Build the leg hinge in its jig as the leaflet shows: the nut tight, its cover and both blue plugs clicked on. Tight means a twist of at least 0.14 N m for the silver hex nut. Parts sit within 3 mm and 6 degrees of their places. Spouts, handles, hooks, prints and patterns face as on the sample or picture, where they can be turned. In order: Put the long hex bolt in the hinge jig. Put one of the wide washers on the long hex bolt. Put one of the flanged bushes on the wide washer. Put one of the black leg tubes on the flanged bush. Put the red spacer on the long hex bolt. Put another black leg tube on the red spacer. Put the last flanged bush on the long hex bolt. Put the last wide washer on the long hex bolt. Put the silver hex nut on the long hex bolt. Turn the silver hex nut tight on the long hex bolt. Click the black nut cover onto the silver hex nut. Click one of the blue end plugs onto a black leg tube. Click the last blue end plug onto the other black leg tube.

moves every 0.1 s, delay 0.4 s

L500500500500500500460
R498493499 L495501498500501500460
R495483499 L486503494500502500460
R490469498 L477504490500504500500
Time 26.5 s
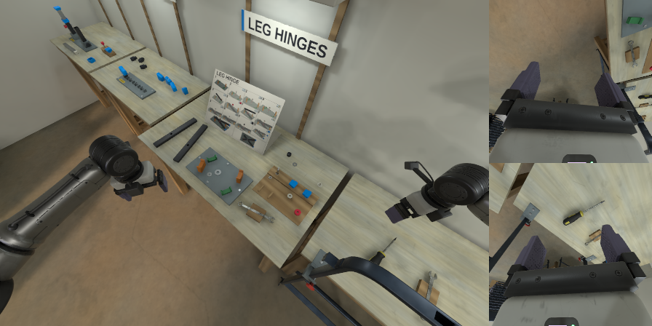C557 R619642301500600500596500527094e653596227 L426635315500600500596500527094e382596246 E484557

R486457497 L471505487500505500460
R482450497 L468506486500506500460
R479448496 L467507486500506500460
R473451494 L468507486500506500463
R466457493 L468506486500506500500
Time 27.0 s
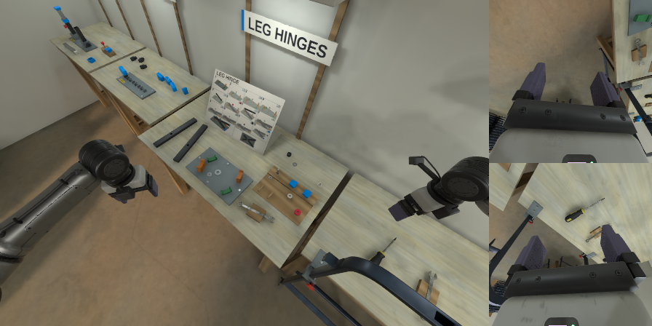C557 R616632300500600500596500527094e654595228 L420636312500600500597500523072e379596243 E484557

R458466491 L473505488500505500500
R452473490 L479504491500503500500
R451479490 L488502495500502500500
R452482490
R461487492
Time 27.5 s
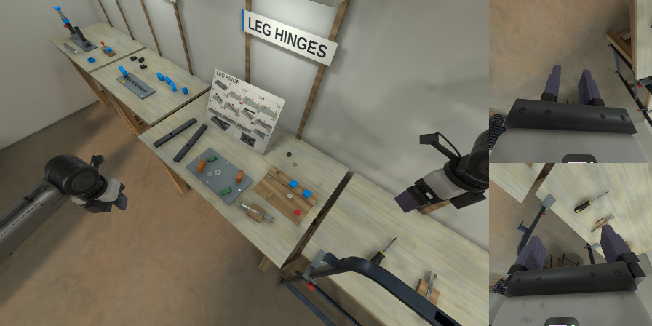C557 R602607297500600500596500527094e654587238 L403640305500600500599500512027e371595231 E484557

R473491494
R484495496
hold
L500500500
hold
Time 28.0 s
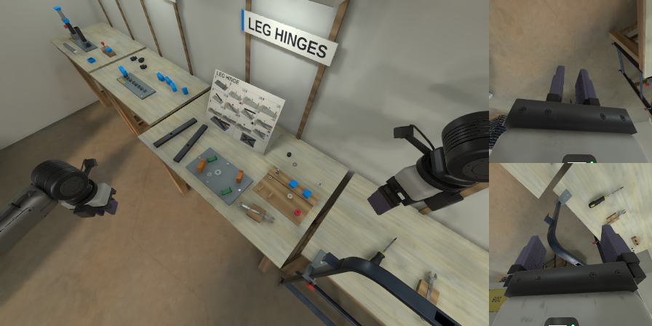C557 R579598292501600500596499527094e651565255 L398641303500600500600500510022e369594226 E484557

hold
B501500498
B502501493
B504503485
B507505476
B509506469
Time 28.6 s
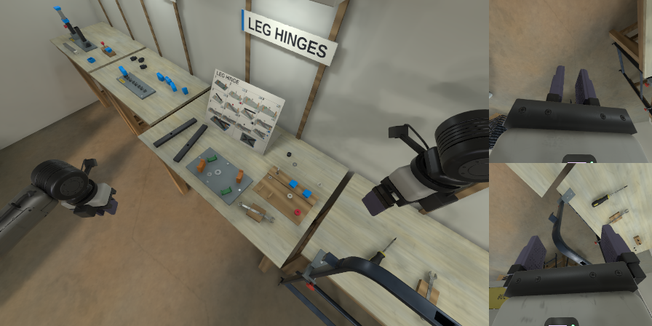C557 R576597292500600500596500527094e650560257 L398641303500600500599500510022e369594227 E484557

B511508462
B513510455
B515511448
B516513441
B516515436
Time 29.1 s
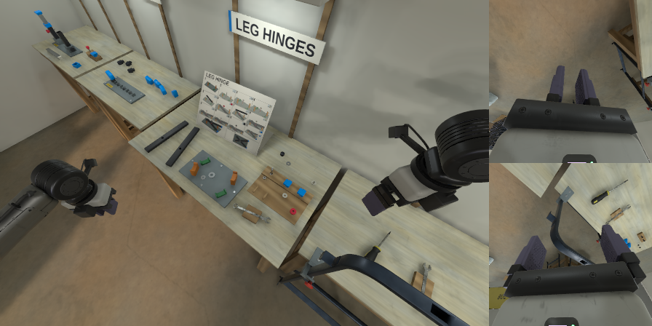C557 R576597292500600500596500527094e650560257 L398641303500600500599500510022e369594227 E484557

B516516431
B516518428
B516519423
B516521419
B514522417
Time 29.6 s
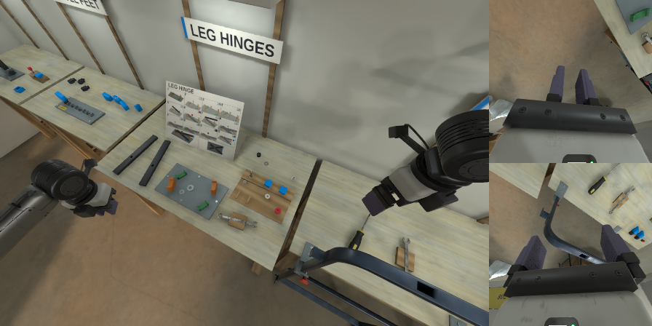C557 R576597292500600500596500527094e650560257 L399641303500600500599500510022e369594227 E484557

B512522416
B511521415
B509521414
B507521414
B505520415
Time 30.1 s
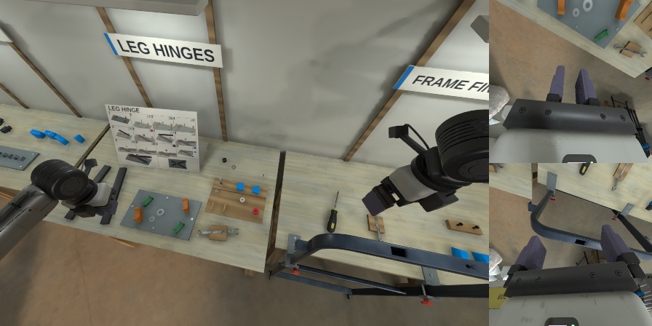C557 R576597292500600500596500527094e650560257 L399641303500600500599500510022e369594227 E484557

B504518418
B503517420
B501515423
B500513427
B500511432
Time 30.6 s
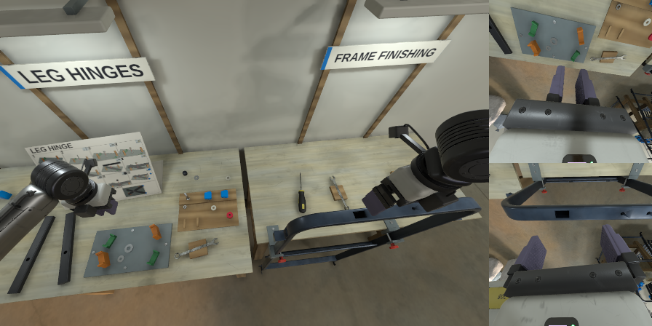C557 R576597292500600500596500527094e650560257 L398641303500600500599500510022e369594227 E484557

B499509436
B499507442
B499506449
B499504456
B499503462
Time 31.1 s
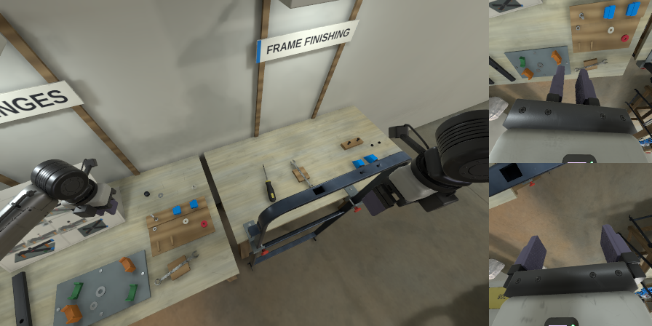C557 R576597292500600500596500527094e650560257 L399641303500600500599500510022e369594227 E484557

B499503469
B499502477
B500501484
hold
hold
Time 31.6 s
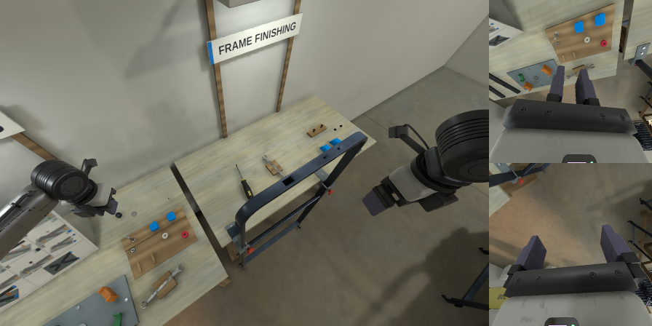C557 R576597292500600500596500527094e650560257 L398641303500600500599500510022e369594227 E484557

hold
hold
hold
hold
B497506501
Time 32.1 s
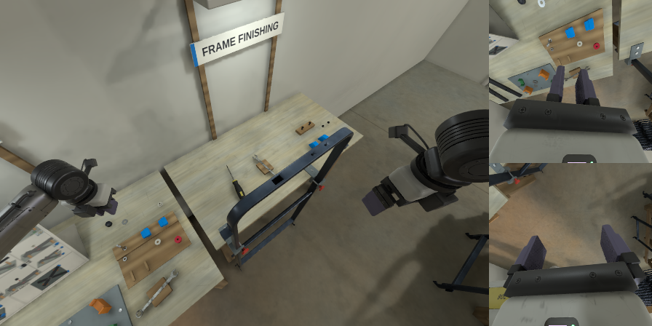C557 R576597292500600500596500527094e650560257 L399641303500600500599500510022e369594226 E484557

B492519503
B487533506
B485541507
B486539507
B489527505
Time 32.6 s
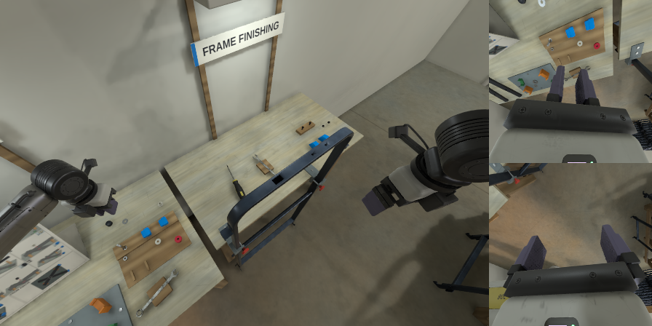C557 R576597292500600500596500527094e650560257 L399641303500600500599500510022e369594226 E484557

hold
hold
hold
hold
hold
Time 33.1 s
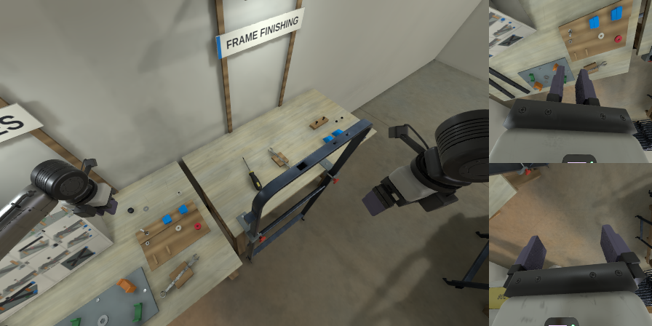C557 R576597291500600500596500527094e650560257 L398640303500600500599500510022e370594227 E484557

hold
hold
E503500
E518498
E544496
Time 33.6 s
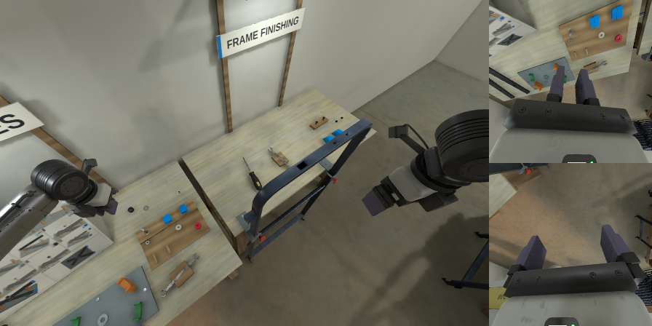C557 R576597291500600500596500527094e650560257 L398641303500600500599500510022e369594227 E484557

E576493
E607490
E633488
E651486
E660485
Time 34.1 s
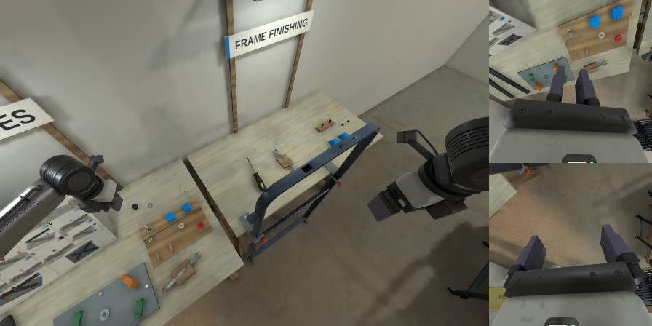C556 R580597286500600500598500521094e651560248 L403641309500600500600500504022e369594235 E488556

E659485
E649486
E631488
E604491
E571494
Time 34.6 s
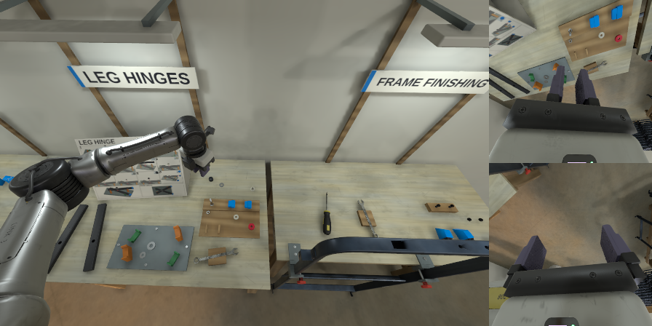C553 R595598223500600500589500455094e626561148 L472642352500600500580500440022e399595315 E527553

hold
hold
hold
hold
hold
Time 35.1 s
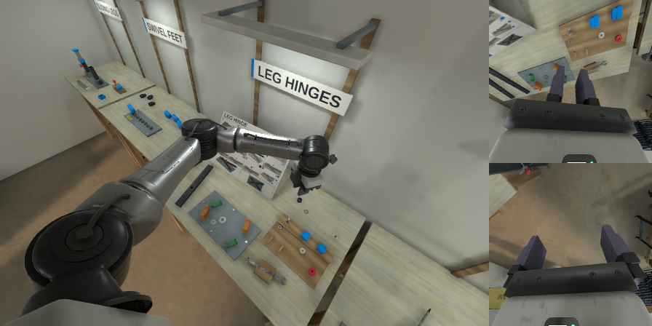C549 R569599165500600500543500410094e547562087 L551643342500600500526500403022e471597359 E565549

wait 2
R500501500 L500501500
R500505500e500505500 L500505500e500504500
R500510500e500510500 L500510500e500510500
R500515500e500516500 L500515500e500516500
R500519500e500519500 L500520500e500520500
R500525500e500523500 L500525500e500523500
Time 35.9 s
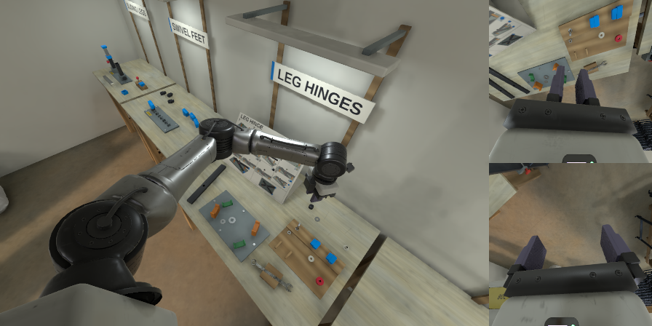C549 R565599161500600500537500407094e539562084 L558643339500600500520500402022e479597360 E568549

R500527500e500524500 L500527500e500525500
R499526500e500524500 L500526500e500525500
R500524500e500524500 L500524500e500524500
R500523500e500524500 L500523500e500523500
R500522500e500523500 L500522500e500522500
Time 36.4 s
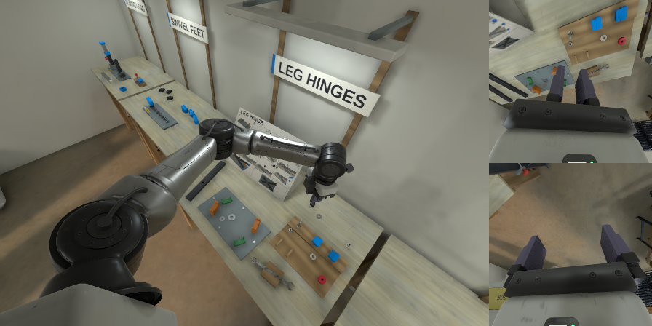C549 R565600161500600500537500407094e539563084 L558644339500600500521500402022e479597360 E568549

R500522500e500522500 L500522500e500522500
R500522500e500522500 L500522500e500522500
R500522500e500522500 L500522500e500523500
R500522500e500522500 L500522500e500522500
R500522500e500522500 L500522500e500522500
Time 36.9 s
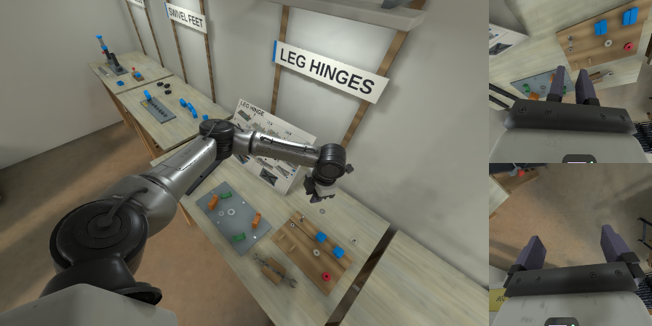C549 R565601161500600500537500407094e539563084 L558645339500600500520500402022e479597360 E568549

R500521500e500522500 L500521500e500522500
R500522500e500522500 L500522500e500522500
R500522500e500522500 L499522500e500522500
R500522500e500522500 L500522500e500522500
R500522500e500522500 L500522500e500522500
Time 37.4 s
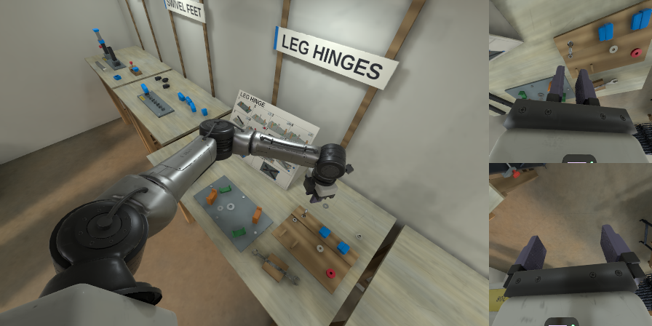C549 R565601161500600500537500407094e539563084 L558645339500600500520500402022e479597360 E568549

R500521500e500521500 L500521500e500521500
R500518500e500520500 L500518500e500520500
R500513500e500518500 L500513500e500517501
R500508500 L500507500e500510501
L500502500
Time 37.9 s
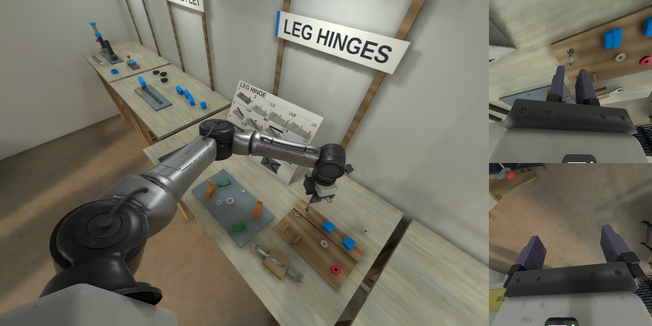C549 R565601161500600500537500407094e539563084 L558645339500600500520500402022e479597360 E568549

hold
hold
hold
hold
R500500500 L500507500
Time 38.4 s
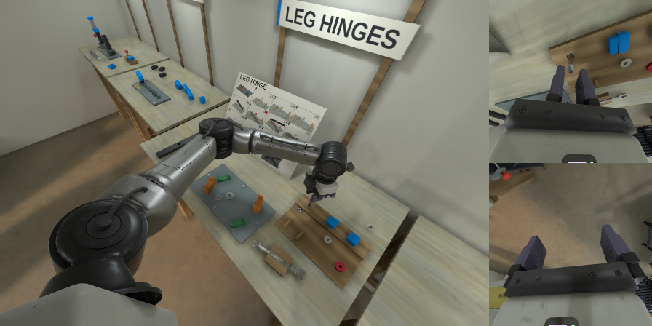C549 R565599161500600500537500407094e539562084 L558642339500600500520500402022e479596360 E568549

L500513500
L500517500
L500517500
L500513500
L500509500
hold
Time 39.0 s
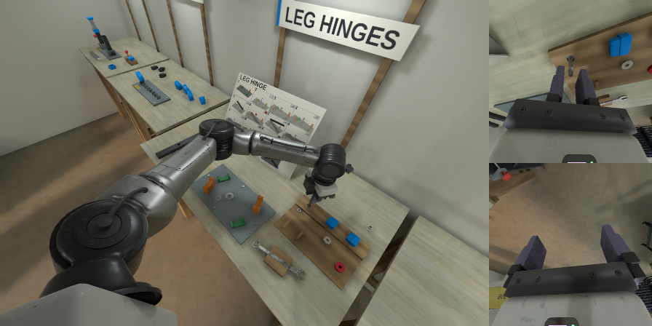C549 R565599161500600500537500407094e539562084 L558645339500600500521500402022e479598360 E568549

hold
hold
L500500500500500500478
hold
hold
